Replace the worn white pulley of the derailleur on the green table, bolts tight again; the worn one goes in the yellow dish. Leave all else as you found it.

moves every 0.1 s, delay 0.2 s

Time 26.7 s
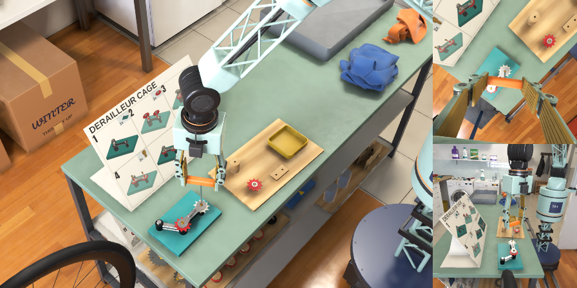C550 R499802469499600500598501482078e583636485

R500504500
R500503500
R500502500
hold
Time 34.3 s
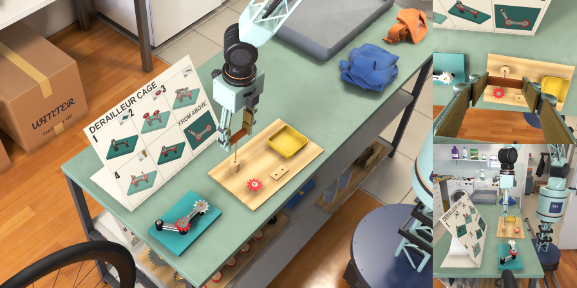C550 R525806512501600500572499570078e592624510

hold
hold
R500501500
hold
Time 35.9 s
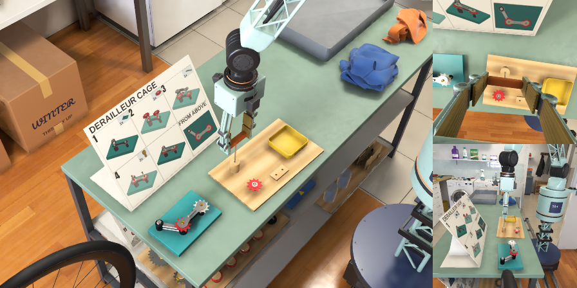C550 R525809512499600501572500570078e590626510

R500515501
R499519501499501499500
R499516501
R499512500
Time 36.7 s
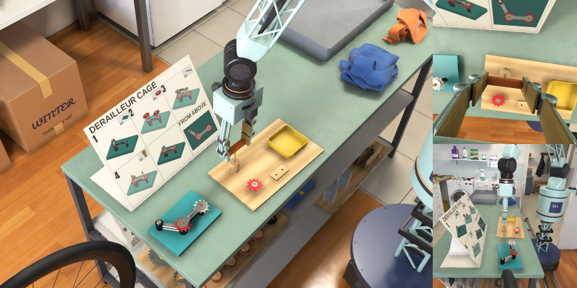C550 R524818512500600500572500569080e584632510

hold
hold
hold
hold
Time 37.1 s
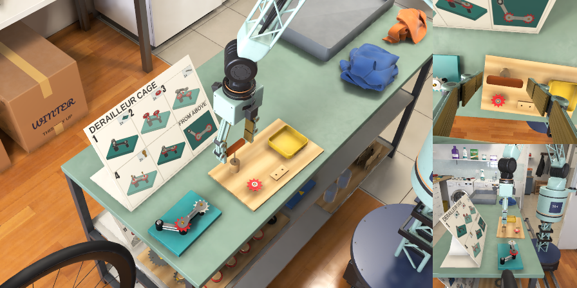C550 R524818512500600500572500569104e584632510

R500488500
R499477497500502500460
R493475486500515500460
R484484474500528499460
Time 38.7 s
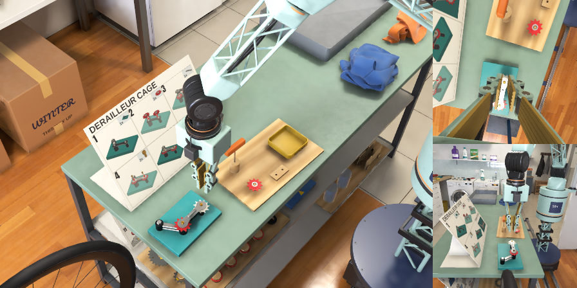C550 R501814473501600501576500435014e578641486

R499515498
R501507500
R500504500
hold
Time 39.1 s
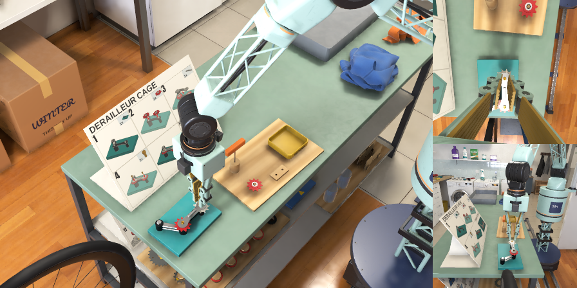C550 R498823469501600501566500425014e573649483

hold
hold
R501505500
R501510500
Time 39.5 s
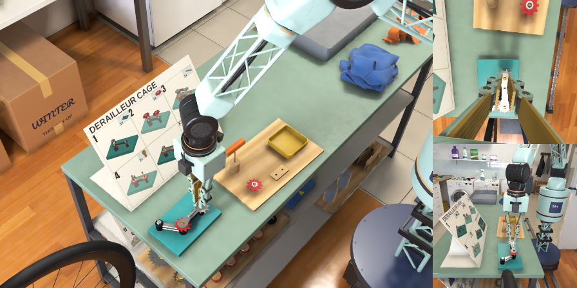C550 R498824469500600500566500425014e573649483

R500510500
R500506500
hold
hold
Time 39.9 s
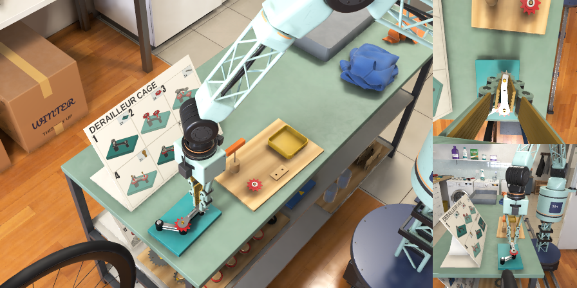C550 R499828469500600500566500425014e571651483

hold
R499500500500500500486
hold
hold
hold
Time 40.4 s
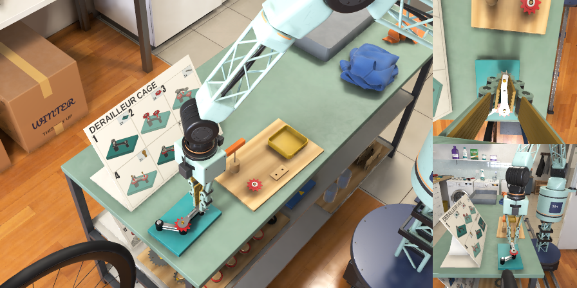C550 R499828469500600500566500425011e571652483

hold
hold
R501500500500483500500
R501500500500466500500
R501500500500459500500
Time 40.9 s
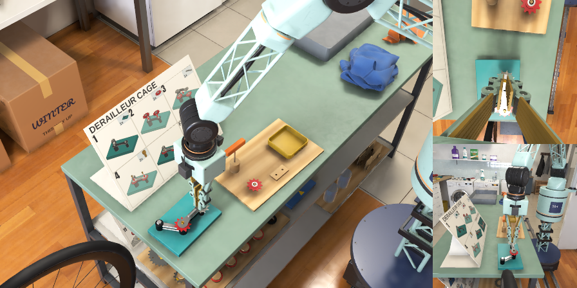C550 R498828469500600500566500425006e571652483

R500500500500459500500
R500500500500459500500
R500500500500460500500
R500500500500460500500
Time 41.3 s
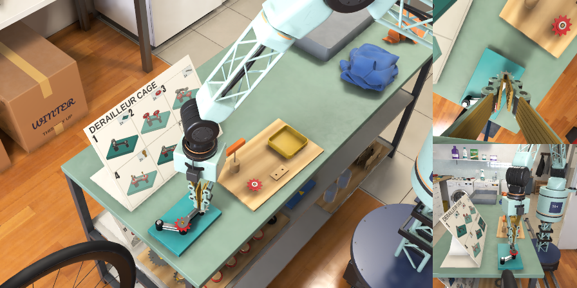C550 R498828469500600500596500473006e571651483

R500500500500460500500
R500500500500459500500
R500500500500459500500
R500500500501460500500
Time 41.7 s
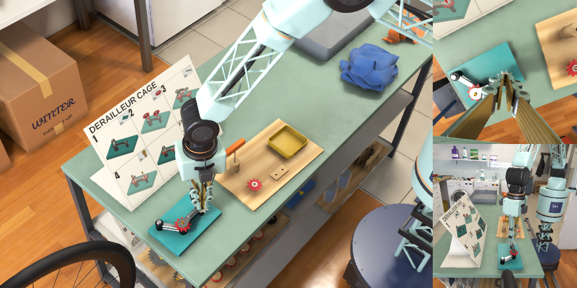C550 R499828469500600500594500534006e571651483

R500500500501460500500
R500500500500460500500
R499500500499460500500
R499500500500460500500
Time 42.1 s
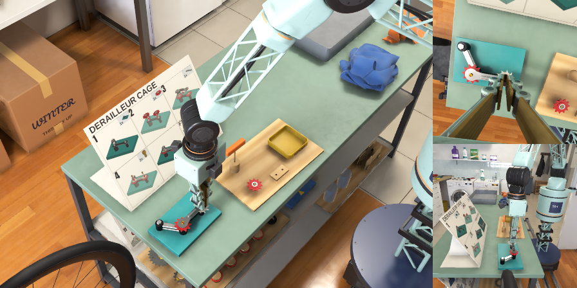C550 R499828469500600501557499582006e571651482

R499500500501459500500
R499500500501459500500
R500500500500459501500
R500500500499460501500
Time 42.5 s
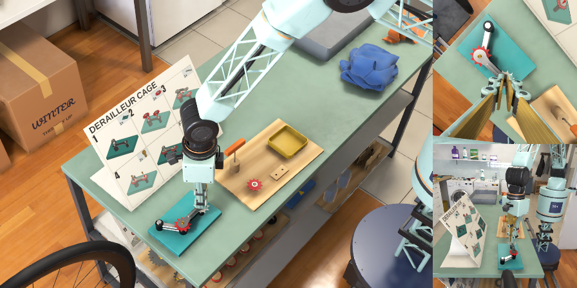C550 R499828469501600500490500600006e571652483

R499500500500460500500
R499500499501459499500
R500500499501459500500
R500500499499460502500
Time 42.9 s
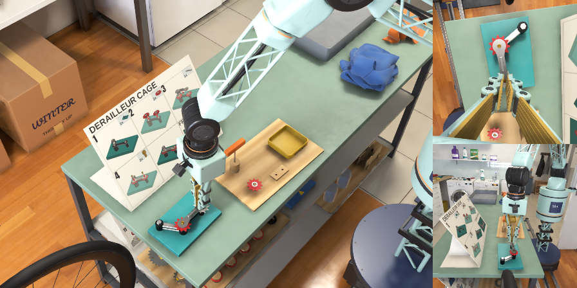C550 R499828469500600499440501580006e571651483

R500500499499460501500
R500500499500459499500
R500500499501459499500
R500500499500460500500
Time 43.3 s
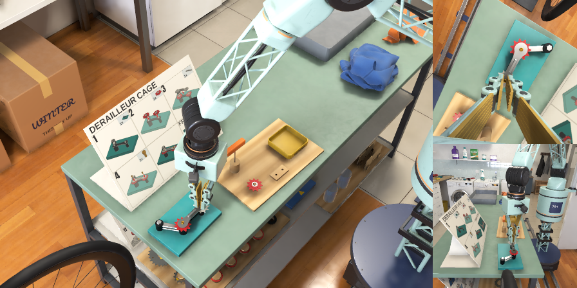C550 R499828469499600499405499531006e571651483

R500500499499460501500
R500500499500459501500
R500500499500459500500
R500500499500460500500
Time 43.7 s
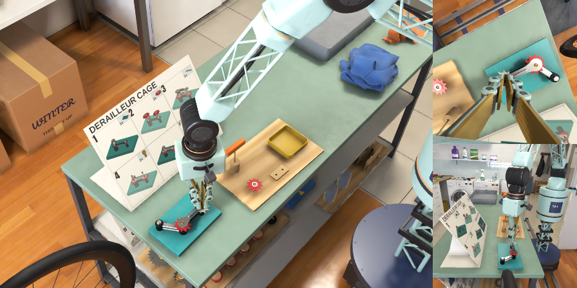C550 R498828469500600500405500469006e571651483

R500500499500460499500
R500500499500459500500
R501500500500459500500
R501500500499463500500
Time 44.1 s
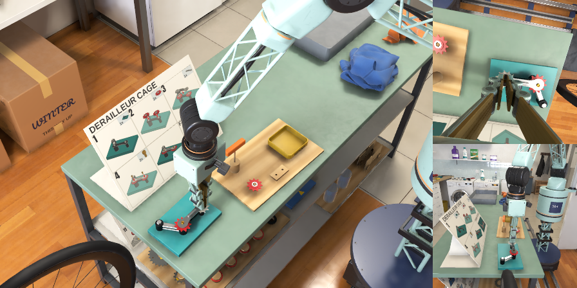C550 R498828469500600500441500420006e571652483

R501500500499477500500
R500500500500492500510
R500500499501499500506
hold
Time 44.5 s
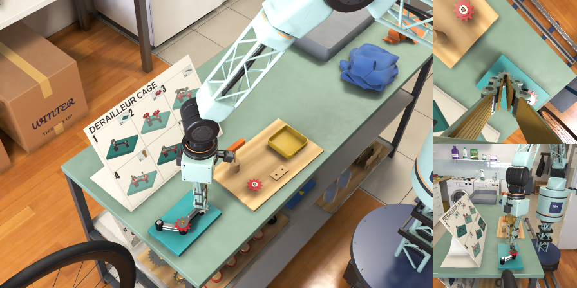C550 R498828469500600499489499401006e571651483

R500500500
R500500500500503500500
R500500500500518500500
R500500500500533500500
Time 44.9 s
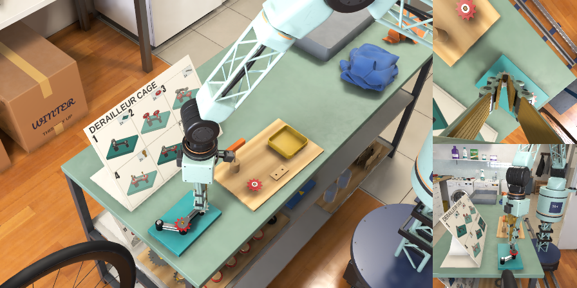C550 R498828469500600500488500401012e571651482

R500500500500539500500
R500500500500540500500
R500500500500541500500
R500500500500541500500
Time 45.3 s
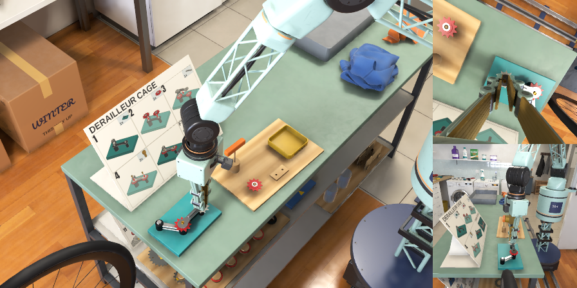C550 R498828469500600500443500418012e571651482

R500500500500541500500
R500500500500540500500
R500500500500540500500
R500500500500540500500
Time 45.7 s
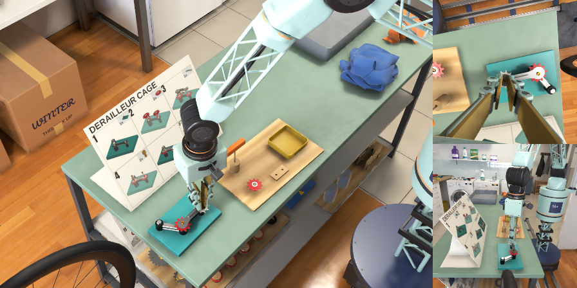C550 R498828469500600500409500460012e571651483

R500500500500541500500
R500500500500540500500
R500500500500540500500
R500500500500541500500
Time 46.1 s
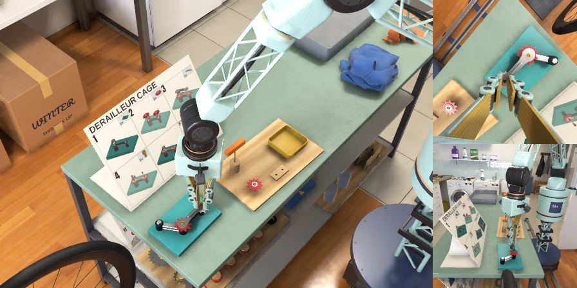C550 R498828469500600500404500528012e571651483

R500500500500540500500
R500500500500540500500
R500500500500540500500
R500500500500540500500
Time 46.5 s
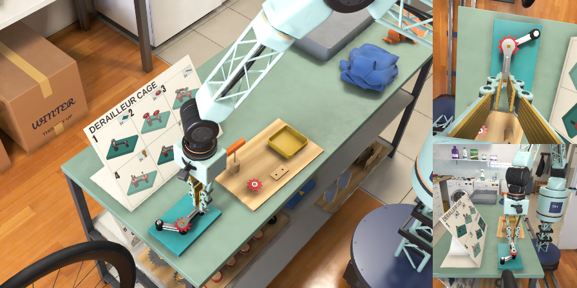C550 R498828469500600500432500573012e571651483

R500500500500541500500
R500500500500541500500
R500500500500540500500
R500500500500540500500
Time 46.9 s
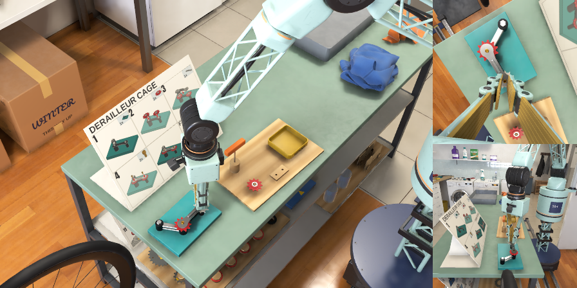C550 R498828469500600500496500600012e571651483

R500500500500540500500
R500500500500540500500
R500500500500540500500
R500500500500541500500
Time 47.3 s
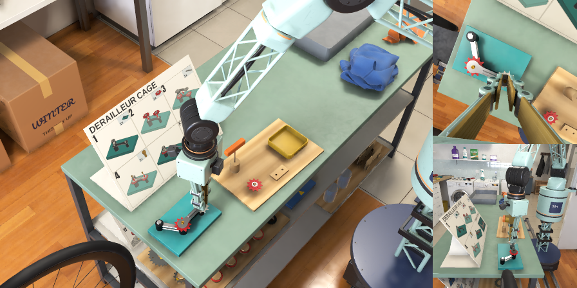C550 R498828469500600500548500588012e571651483

R500500500500541500500
R500501500500540500500
R501500500500540500500
R500500500500540500500
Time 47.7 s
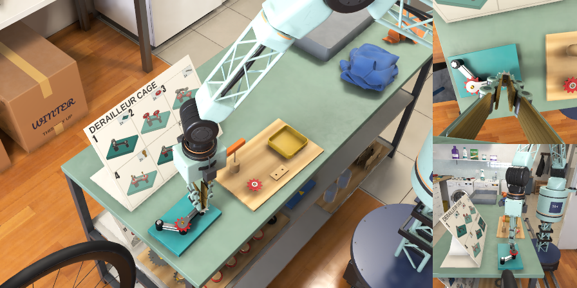C550 R498828469500600500590500543012e571651483

R500500500500540500500
R500501500500540500500
R500500500500540500500
R500499500500541500500
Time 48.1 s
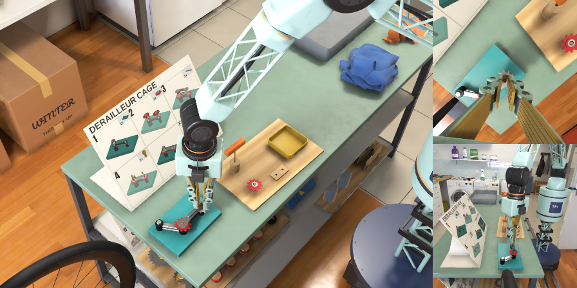C550 R498828469500600500597500475012e571652483

R500500500500538500500
R500500500500523500500
hold
R500500500
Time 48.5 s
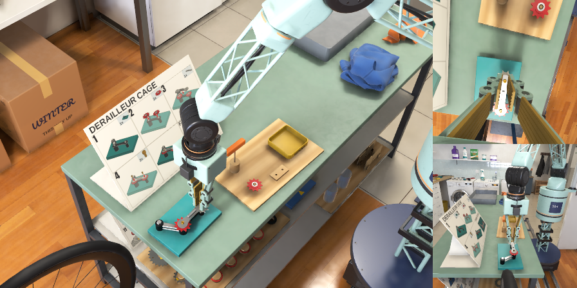C550 R499828469500600500571500430012e571652483

R500500500500500500488
hold
hold
hold
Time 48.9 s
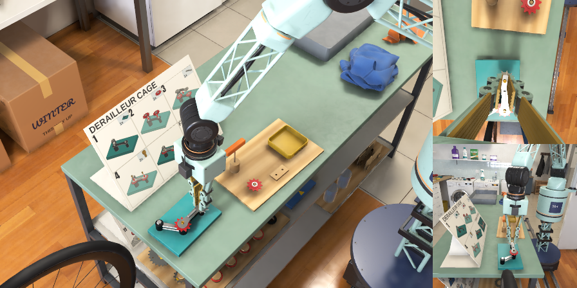C550 R498828469500600500566500425009e571652483

hold
hold
R500500500500482500500
R500500500500465500500
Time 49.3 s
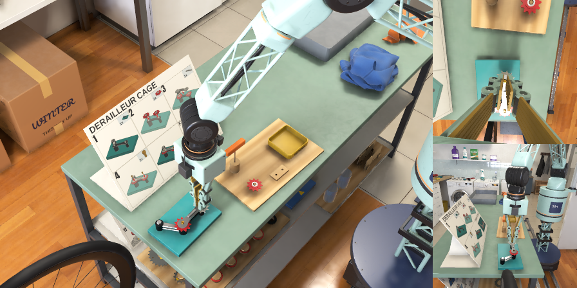C550 R498828469500600500566500425006e571652483

R500500500500460500500
R500500500500460500500
R500500500500459500500
R500500500500459501500
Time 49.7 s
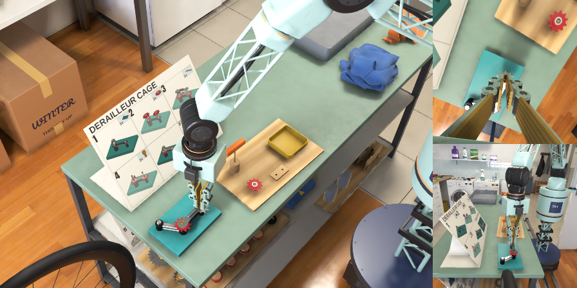C550 R498828469500600500594500465006e571652483

R500500500500460500500
R500500500500460500500
R500500500500460499500
R500500500500460500500
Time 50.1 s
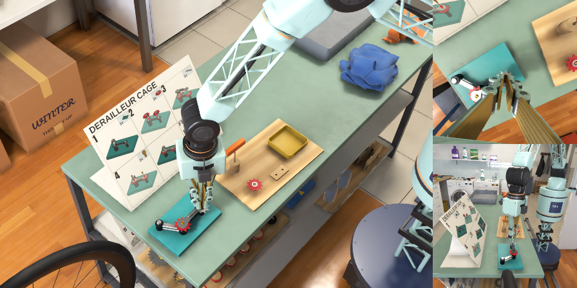C550 R499828469500600500594500534006e571651483

R500500500500460500500
R500500500500459501500
R500500500500459501500
R500500500501460500500
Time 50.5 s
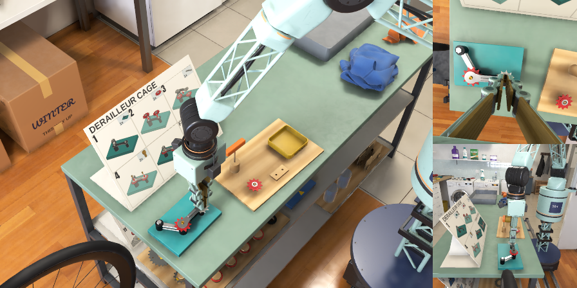C550 R499828469500600500556500583006e571651483

R500500500501460499500
R500500500500460500500
R500500500499460501500
R500500500500460500500
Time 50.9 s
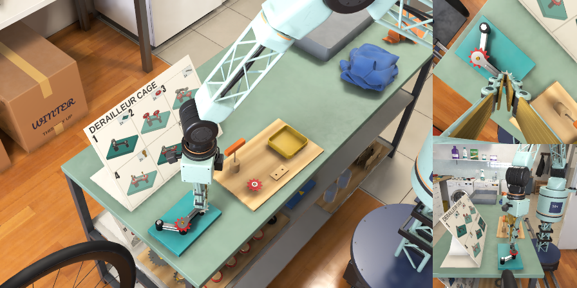C550 R499828469501600500506500600006e571652482

R500500500501459499500
R500500500501459500500
R500500500500460501500
R500500499500460500500
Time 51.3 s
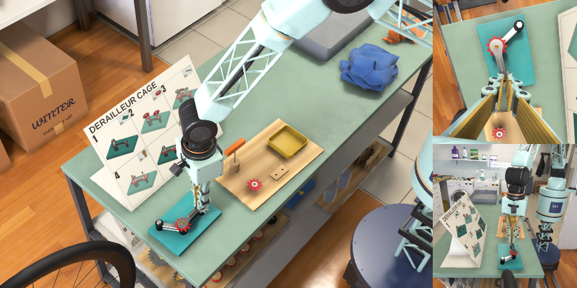C550 R499828469500600500440500580006e571652483

R500500500500460499500
R500500500500459500500
R500500500500459501500
R500500499501460500500
